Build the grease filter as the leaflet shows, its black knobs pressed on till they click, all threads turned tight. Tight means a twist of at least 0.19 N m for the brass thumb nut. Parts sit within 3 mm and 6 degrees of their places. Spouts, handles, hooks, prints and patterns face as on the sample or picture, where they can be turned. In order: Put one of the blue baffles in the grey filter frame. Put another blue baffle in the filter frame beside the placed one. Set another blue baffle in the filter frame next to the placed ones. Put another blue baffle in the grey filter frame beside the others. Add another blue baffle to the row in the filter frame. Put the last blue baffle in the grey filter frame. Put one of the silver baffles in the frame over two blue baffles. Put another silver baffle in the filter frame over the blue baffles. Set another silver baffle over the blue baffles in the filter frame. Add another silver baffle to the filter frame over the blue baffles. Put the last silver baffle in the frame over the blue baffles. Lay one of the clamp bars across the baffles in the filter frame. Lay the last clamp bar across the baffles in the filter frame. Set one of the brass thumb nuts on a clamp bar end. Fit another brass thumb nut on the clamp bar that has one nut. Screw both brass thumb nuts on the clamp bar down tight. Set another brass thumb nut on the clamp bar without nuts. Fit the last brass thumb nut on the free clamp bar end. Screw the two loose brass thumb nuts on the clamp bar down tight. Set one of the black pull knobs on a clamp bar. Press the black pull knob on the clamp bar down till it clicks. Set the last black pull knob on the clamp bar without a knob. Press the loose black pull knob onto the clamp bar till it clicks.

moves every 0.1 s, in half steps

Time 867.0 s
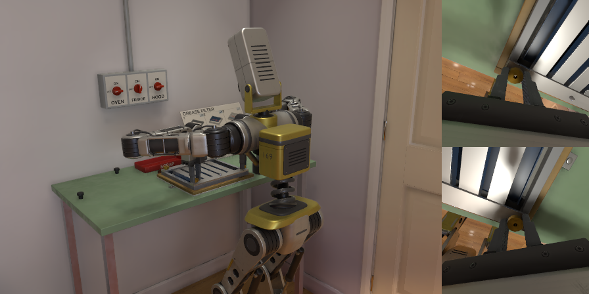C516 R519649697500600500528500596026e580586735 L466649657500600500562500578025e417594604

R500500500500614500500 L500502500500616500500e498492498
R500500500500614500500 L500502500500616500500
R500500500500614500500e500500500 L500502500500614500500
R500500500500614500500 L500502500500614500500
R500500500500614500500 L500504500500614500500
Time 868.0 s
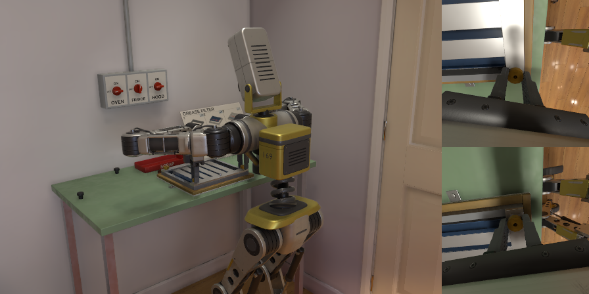C516 R519649698500600500570500428026e580587735 L466649657500600500537500407024e417592604

R500500500500614500500 L500504500500614500500
R498500500500614500500 L500502500500616500500
R498500500500616500500e498498500 L500502500500616500500e500492502
R498500500500616500500 L500502500500614500500
R498500500500614500500 L500502500500614500500
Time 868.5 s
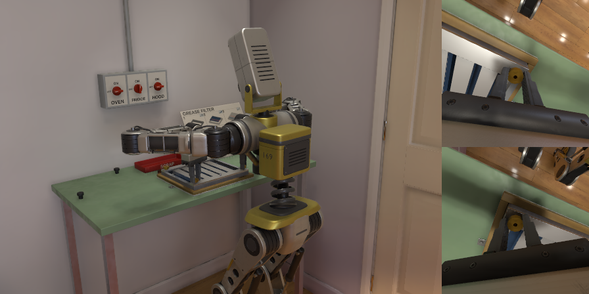C516 R519649697500600500463500407026e580588735 L466649657500600500430500428024e417590604

R498500500500614500500 L500504500500614500500
R498500500500614500500e500502500 L500504500500614500500
R498500500500614500500 L500502500500614500500
R498500500500614500500 L500502500500612500500e500496500
R500500500500616500500 L500502500500598500500
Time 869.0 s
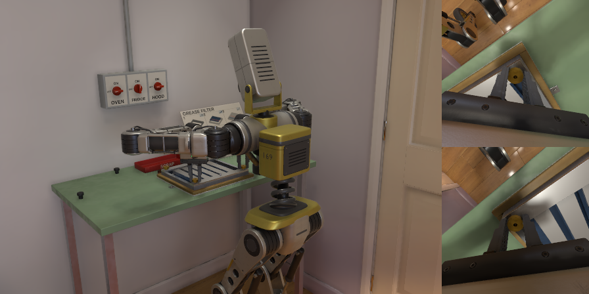C516 R519649697500600500401500485026e580589735 L466649657500600500403500524024e417590604

R500500500500614500500 L500502500500578500500
R500500502500608500500e500498500 L500502500500544500500
R500500502500596500510 L500504500500516500510
R500500500500558500509 L500504500500500500500
R500500500500512498500 L500502500500490500500
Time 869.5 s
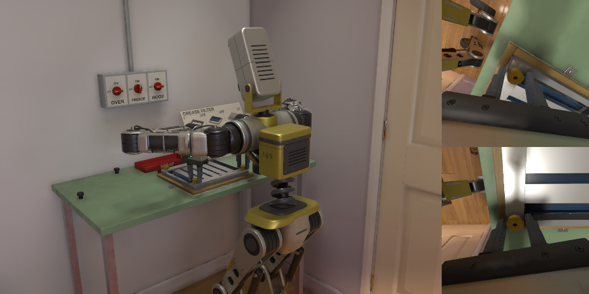C516 R519649698500600500423500564035e580589735 L466649657500600500418500557034e417590604

R500500500500456500500 L500498500500452500500
R500500500500412500500 L500498500500412500500e500496502
R500500500500392500500e498496500 L500500500500392500500
R500500500500388500500 L500500500500388500500
R500500500500386500500 L500500500500386500500
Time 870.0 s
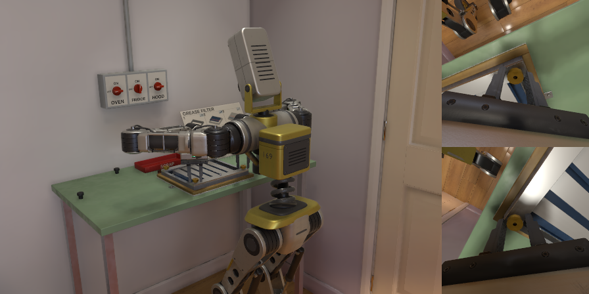C516 R519649698500600500400500499035e580589735 L466649657500600500401500487034e417590604

R502502500500384500500e502492500 L500500500500386500500
R500500500500384500500 L500500500500386500500
R500500500500386500500 L500500498500384500500
R500500500500386500500 L500500500500384500500
R500500500500386500500 L500500500500386500500e503498504
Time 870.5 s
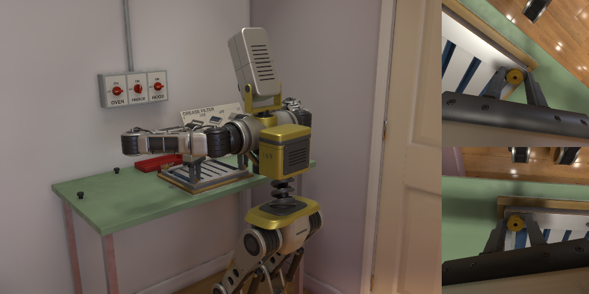C516 R519649698500600500442500419035e580588735 L466649656500600500453500412034e417592604

R500500500500386500500 L500500500500386500500
R500500500498386500500 L500500500500386500500
R500500500498386500500 L500500500500386500500
R498500500500386500500e498494500 L500500500500386500500
R500500500500384500500 L500500500500386500500e500498502
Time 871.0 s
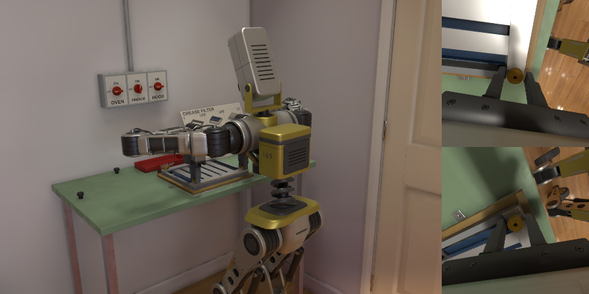C516 R519649698500600500541499409035e580588735 L466649657500600500552500415034e417593604

R500500500500384500500 L500500500500386498500
R500500500500386500500 L500500502500384500500
R500500500500386500500e496494499 L500500500500384500500
R500500500500386500500 L500500500500386500500
R500500500500386500500 L500500500500386498500
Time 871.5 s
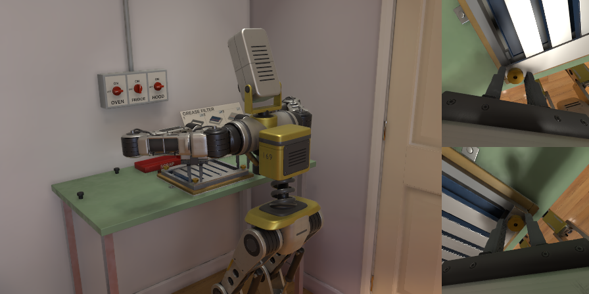C516 R519649698500600500600500501035e580587735 L466649657500600500599500513034e417593604

R500500500500386500500 L500500500500386500500e500500500
R500500500500386500500 L500500500500386500500
R500500500500386500500 L500500500500386500500
R500500500500386500500e498494498 L500502500500386500500
R500500500500384500500 L500500500500386500500
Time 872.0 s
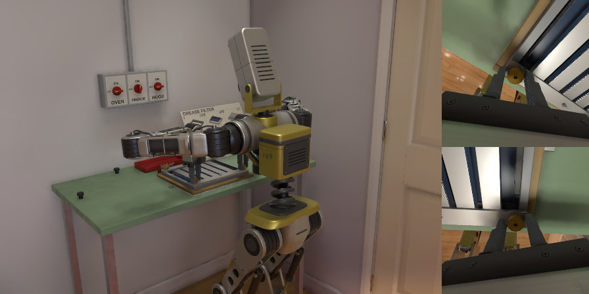C516 R519649697500600500559500581035e580586735 L466649657500600500548500588034e417595604

R500500500500384500500 L500500500500386500500e500500500
R500500500500386498500 L500500500500384500500
R500500500500394498500 L500500500500392500500
R500500500500432500500 L500500500500432500500
L500500500500474500500
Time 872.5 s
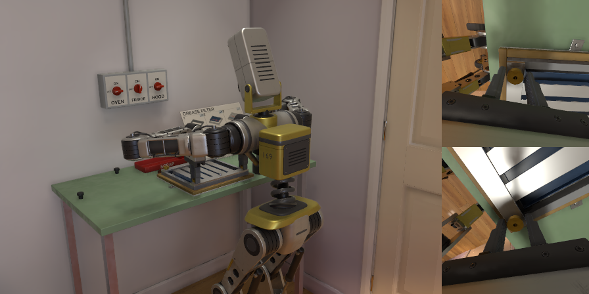C516 R519649698500600500462500592034e580586735 L466649657500600500450500587034e417596604

R500500500500496500500
hold
hold
R500500500500502500485 L500500500500502500485
R500500500500510500500 L500500500500506500500
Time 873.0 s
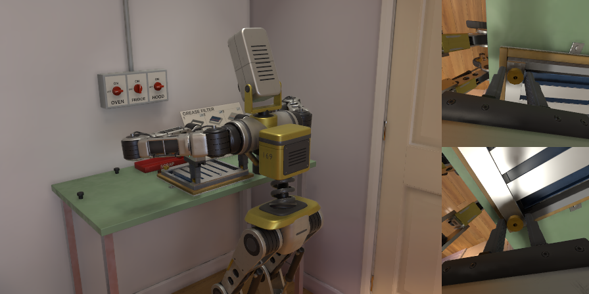C516 R519649698500600500460500592034e580586735 L466649657500600500449500586026e417596604

R500500500500548500500 L500500500500524500500
R500500500500588500500e500498500 L500500500500548500500
R500500500500608500500 L500500500500578500493
R500500500500612500493 L500500500500600500504e498492498
R500500500500614500504 L500500500500610500500
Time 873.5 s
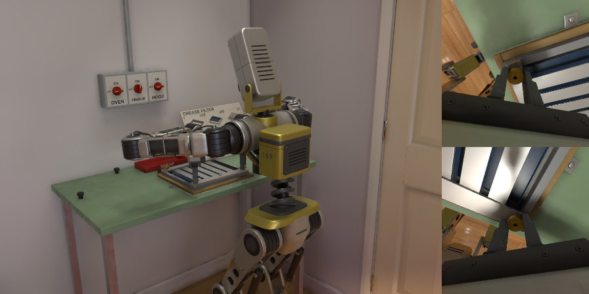C516 R519649698500600500532500595026e580586735 L466649657500600500500500600026e417595604

R500500500500614500500 L500500500500614500500
R500500500500614500500e500496500 L500500500500616500500
R500500500500614500500 L500500500500614500500
R500500500500616500500 L500500500500614500500
R500500498500616500500 L500500500500614500500
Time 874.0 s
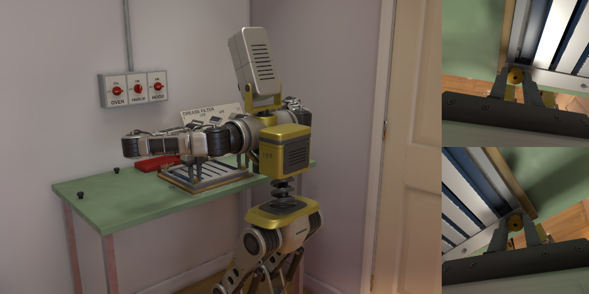C516 R519649698500600500598500519026e580587735 L466649657500600500586500551026e417594604

R500500498502614500500 L500500500500614500500e500492502
R500500498500614500500e500500500 L500500500500616500500
R500500500500614500500 L500500500500616500500
R500500500500614500500 L500500500500614500500
R500500500500614500500e498500500 L500500500500614500500e500492502
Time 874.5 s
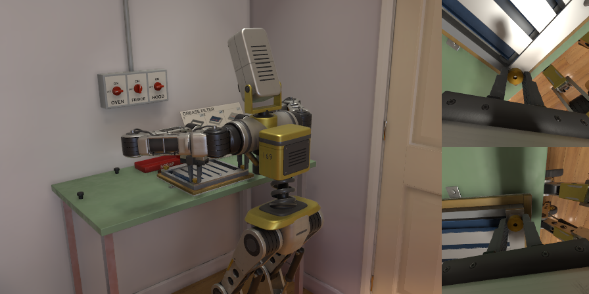C516 R519649698500600500566500425026e580588735 L466649657500600500587500451026e417593604

R500500500500616500500 L500500500500614500500
R498500500500616500500 L500500500500614500500
R498500500500614500500 L500500500500614500500
R498500500500614500500e496498499 L500500500500616500500
R498500500500614500500 L500500500500616500500
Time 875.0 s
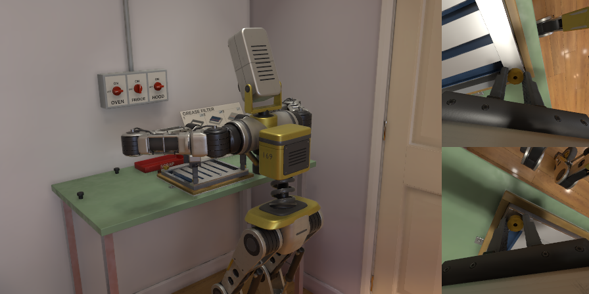C516 R519649697500600500468500405026e580588735 L466649657500600500501500400026e417592604

R498500500500614500500 L500500500500614500500e500488502
R500500500500616500500 L500500500500614500500
R500500500500616500500 L500500500500614500500
R500500500500614500500e500502500 L500500500500614500500
R500500500500614500500 L500500500500614500500
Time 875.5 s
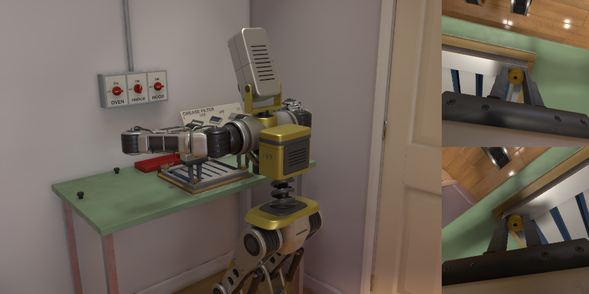C516 R519649697500600500402500480026e580589735 L466649657500600500414500449026e417591604

R500500500500614500500 L500500500500616500500
R500500500500614500500e500500502 L500500500500616500500
R500500500500606500500 L500500500500610500500
R500500500500568500500 L500500500500590500500
R500500500500526500500 L500500500500566500500
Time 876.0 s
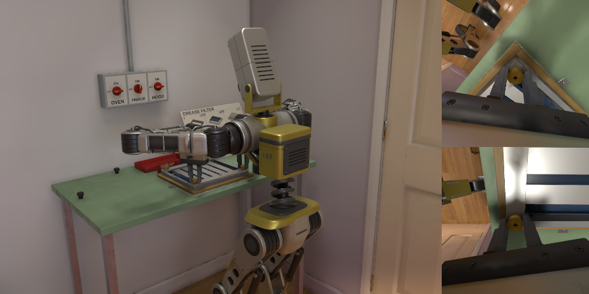C516 R519649697500600500422500563026e580589735 L466649657500600500407500537026e417590604

L500500500500538500500e500490502
hold
R500500500500500500500
hold
R500500500500500500510 L500500500500498500510
